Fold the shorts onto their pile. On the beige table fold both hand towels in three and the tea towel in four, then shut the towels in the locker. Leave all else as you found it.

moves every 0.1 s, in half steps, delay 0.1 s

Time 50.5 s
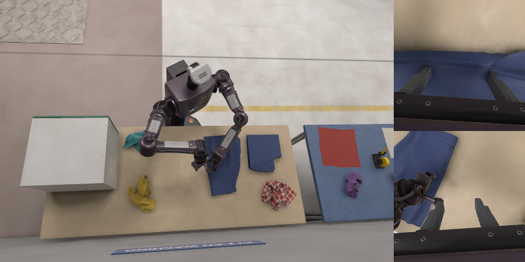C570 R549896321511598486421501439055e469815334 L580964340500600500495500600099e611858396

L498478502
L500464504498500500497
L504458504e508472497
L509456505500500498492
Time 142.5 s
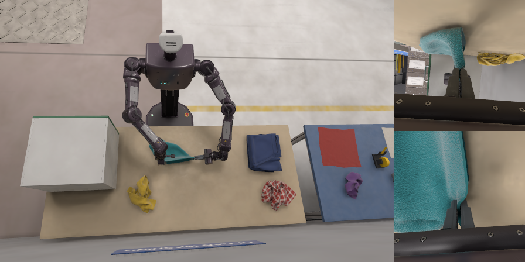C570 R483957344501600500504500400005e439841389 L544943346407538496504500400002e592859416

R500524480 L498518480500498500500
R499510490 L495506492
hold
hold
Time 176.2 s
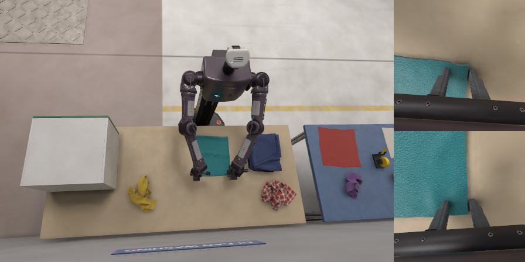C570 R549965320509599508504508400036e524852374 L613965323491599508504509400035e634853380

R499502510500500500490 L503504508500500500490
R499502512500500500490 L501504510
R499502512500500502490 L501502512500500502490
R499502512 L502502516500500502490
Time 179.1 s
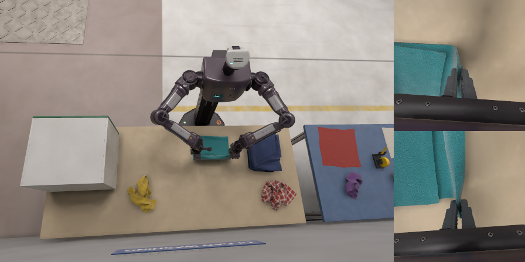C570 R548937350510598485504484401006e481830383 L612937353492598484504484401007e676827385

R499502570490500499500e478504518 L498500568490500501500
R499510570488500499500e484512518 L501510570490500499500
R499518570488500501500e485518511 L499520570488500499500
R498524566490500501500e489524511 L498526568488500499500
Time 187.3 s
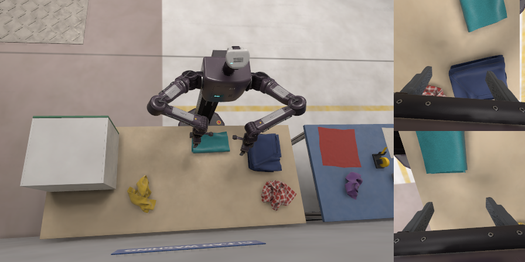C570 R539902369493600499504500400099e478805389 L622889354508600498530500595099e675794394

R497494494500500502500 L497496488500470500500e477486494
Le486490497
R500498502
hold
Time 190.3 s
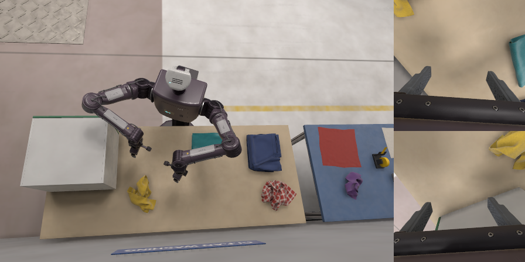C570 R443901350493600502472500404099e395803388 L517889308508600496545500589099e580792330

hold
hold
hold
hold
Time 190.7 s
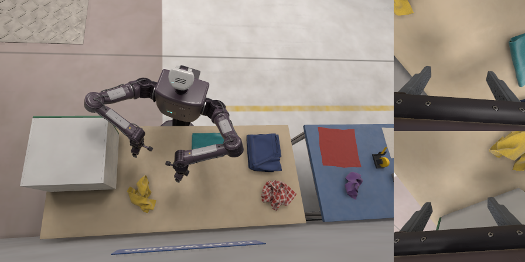C570 R445901350492600502472500404099e395803388 L519889308507600496545500590099e579792330

hold
hold
hold
R505498487500514500500 L487508489500494500500
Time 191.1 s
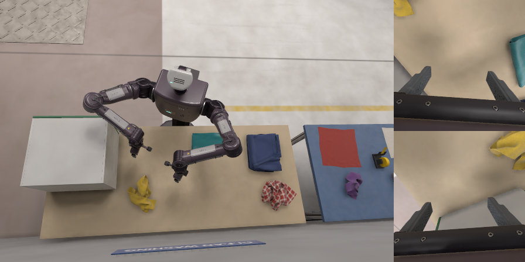C570 R444901350492600502472500404099e395803388 L518889308508600496545500589099e579792330

R505500471500528500503 L468518477500488500503
R505500463498532498500e520494476 L459524472500486502500
R505500463498532498500e524482478 L459524472500486502500
R507498465498532500500e522488476 L463522473500486502500
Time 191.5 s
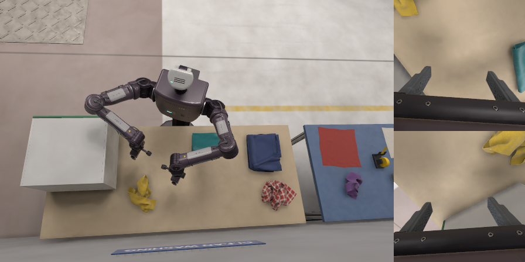C570 R445901345493600503457500410099e397803385 L512892303507600497538500592101e573795328

R509498467498532500500e516502476 L466520475498486502500
R509498469498530498500e514508479 L466520475498486500500
R507498467500530498503 L463520473500486500503
R507498465498532500500 L461520472500486502500
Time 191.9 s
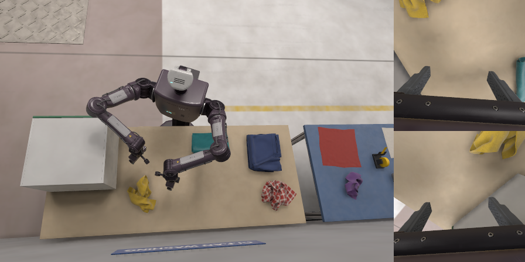C570 R447901337495600504437499423102e401802381 L504897297507600498528500596102e563799325

R507500465498532500500 L463522473498486502500
R509498465498532498500 L465522473498488502500
R509498467498532498500 L463520473500488502500
R509498467498530500500 L464520475500486502500
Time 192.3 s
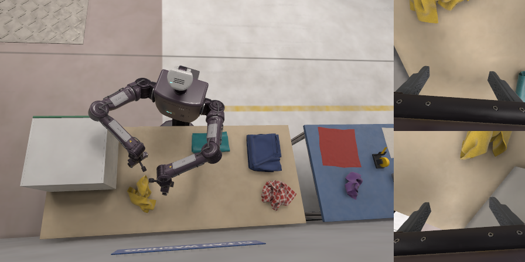C570 R448901328496600504420500441105e404804377 L495902290506600499518500598105e553805324

R507498467500532500503 L464522475498486500503
R507498467500532498500 L465522473498486500500
R507500467498532498505e520506480 L463522471500486502505
R509498465498530500500 L463522471500486502500
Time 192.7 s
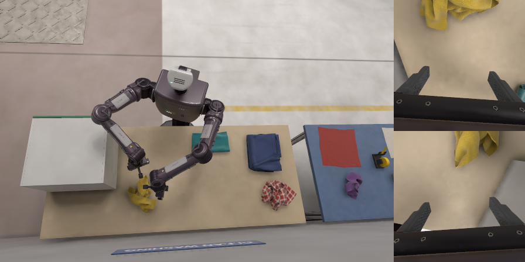C570 R449901321498600505408500462105e407806372 L487907284506600500507500600105e541812325

R509498469498528500500 L468518477498488502500
R506498483498518500500 L481508488498492502500
hold
hold
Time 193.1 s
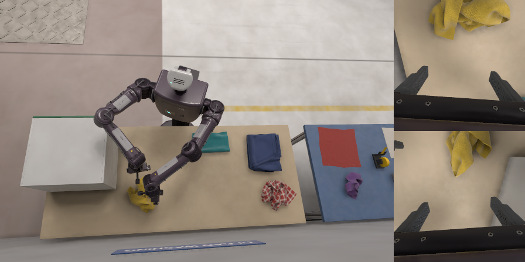C570 R451901314499600504402500481110e411807369 L480911278505600500498500600110e528820329

R502498502500500500500
hold
L504500504
R502498502
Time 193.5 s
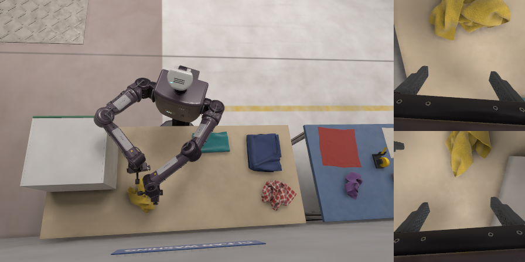C570 R451901314499600504402500481110e411807369 L480911278505600500498500600110e528820329

hold
hold
hold
hold
L507498505
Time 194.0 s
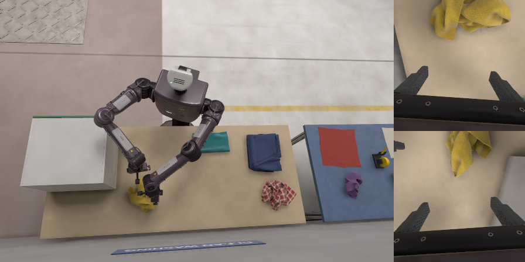C570 R451901314499600504402500481110e411807369 L480911278505600500498500600110e528820329

L509498505
hold
hold
hold
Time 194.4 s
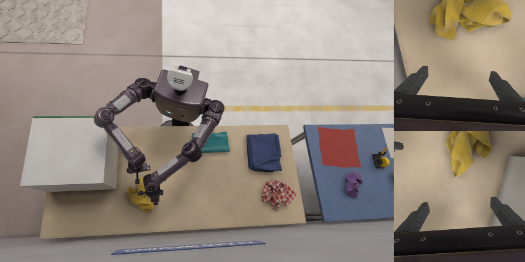C570 R451901314499600504402500481110e411807369 L480911278505600500498500600110e529819329

R502504504 L505504506
R502516502e506520495 L505518506e488522505
R502534502e506536495 L505534506e488540505
R502544502e506544495 L505542506e488550505
R502544502e504544496 L504544504e488550505
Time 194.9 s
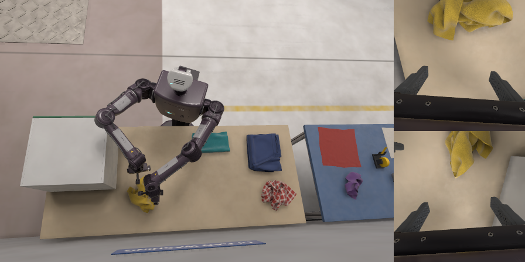C570 R451905314499600504402500481110e411811369 L480915278505600500498500600110e529823329

R502538502e504540496 L504538504e490546505
R502524504e504532498 L504524504e492536505
Re504518500 Le492520505
hold
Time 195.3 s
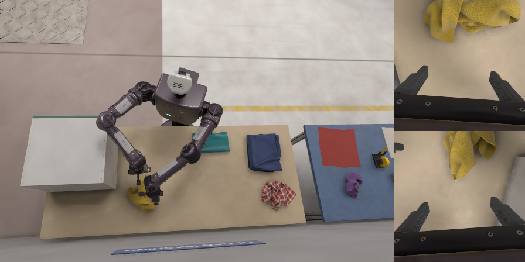C570 R451914314499600504402500481110e411819369 L480924278505600500498500600110e529831329

R502496502
hold
hold
R489516489494510501489 L500514498499502508489
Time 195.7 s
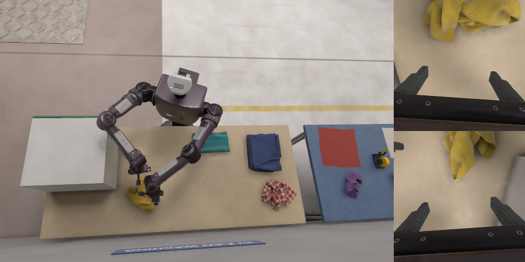C570 R451913314499600504402500481110e411819369 L480924278505600500498500600110e529831329

R478532478488522499478 L495530494498502516479
R473540474484528500500 L495536492498502520500
R473538474484526502467 L493534491498504520468
R473538474484526502500 L493534491498504520500
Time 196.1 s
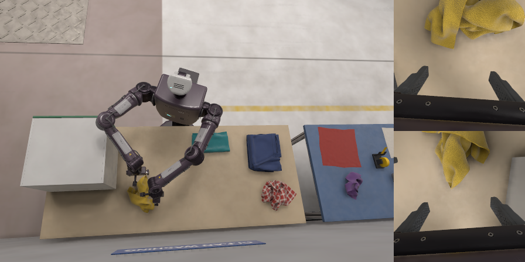C570 R446919310500600496400499494105e408823370 L479929276495600499500501600102e535834326

R473536474484526500476 L491534491498502522480
R473536474484526500500 L493534491498502522500
R475538474484526500489 L491532491498504520489
R475538474484526500500 L491534491498504520500
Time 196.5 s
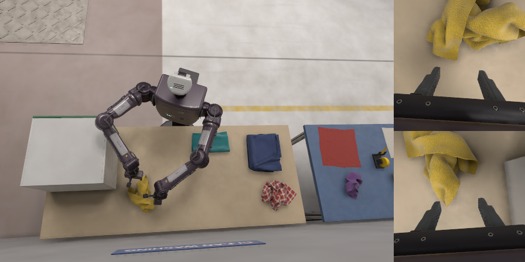C570 R440928304498599485401500514066e405830372 L476937274480598498502503600068e543839323

R473536474484526500489e502522496 L491534491498502522490
R473536474484526502500e504522496 L493534489498502522500
R473536474484524502489e503532494 L493532491498504520489
R473538474486524499500 L491534491498504520500
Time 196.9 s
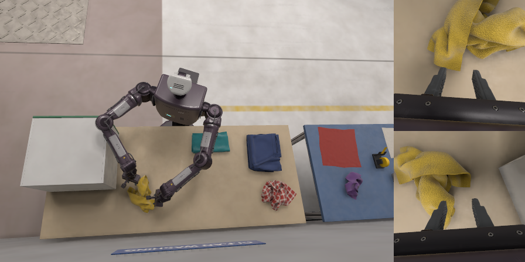C570 R434937297494597475406503534044e404835372 L474945271465594497503505600046e548847322

R475534474486524499500e502550500 L491530491498502520500
R487520485490516501500 L498518496
L502504500498500504500
R500496502
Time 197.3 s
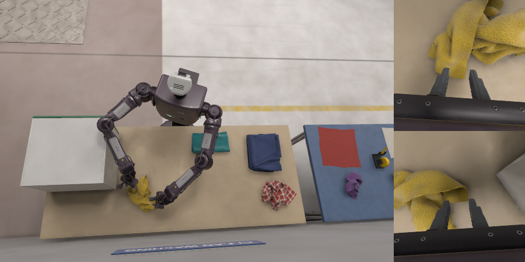C570 R429944292489594468413507548033e404843372 L472951268454588497505506600035e550854323

hold
hold
hold
L498498504
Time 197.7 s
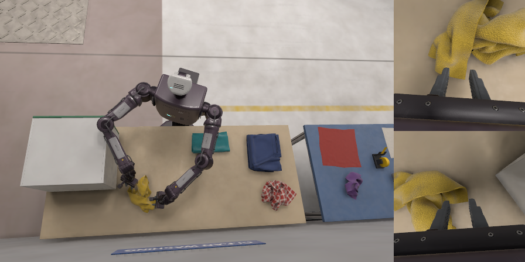C570 R429944292489594467413507548033e403843373 L472951268453588496505507600035e550854323

L498498502
R502498504
L502498504
hold
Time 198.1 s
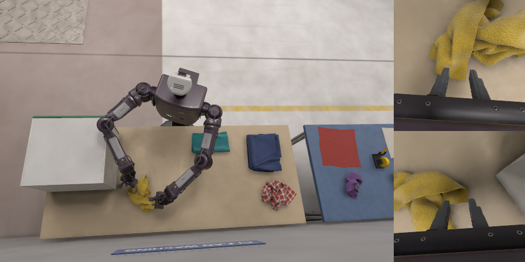C570 R429944292489594467413507548033e403843373 L471951268453588496505507600035e550854323

hold
R500514500502500502500 L500510502
R498530496504500504500 L496520502
R498538496504500504500 L492526505
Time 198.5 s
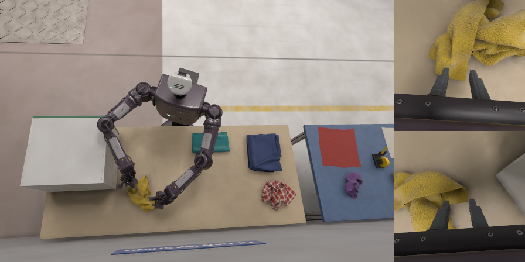C570 R429945292489594468413506548033e404844372 L471952268453588496505507600035e549855324

R500536496504500504500 L494524503
R498536498505500506500 L494526505
R498532498503500506500 L494522505
R500518500
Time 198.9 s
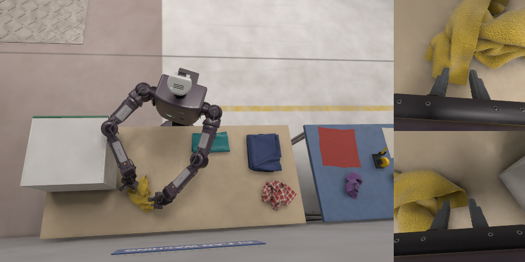C570 R428954291485595471413501549033e409849368 L469958268453588496505507600035e543860326

L502500504
R502498502500500500500
hold
hold
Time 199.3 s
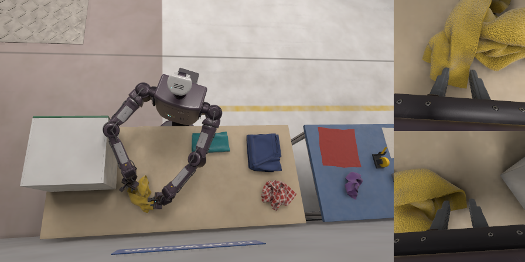C570 R428956290484595472413500548033e411850367 L468960268453588496505507600035e541862328

hold
hold
L505496508
L507496509
hold
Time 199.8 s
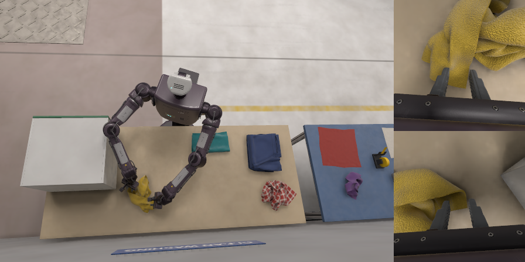C570 R428957290484595472413500548033e411850367 L468960268453588496505507600035e541862328

hold
hold
R500506500 L502502504
R498516500 L502506504
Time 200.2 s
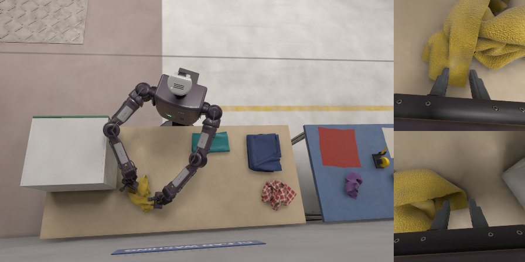C570 R428957290484595472413500548033e411850367 L469960268453588496505507600035e542861327

R498520500 L505510506
R498520498 L505510506
R500520498 L505508506
R502518498e521512488 L503508506
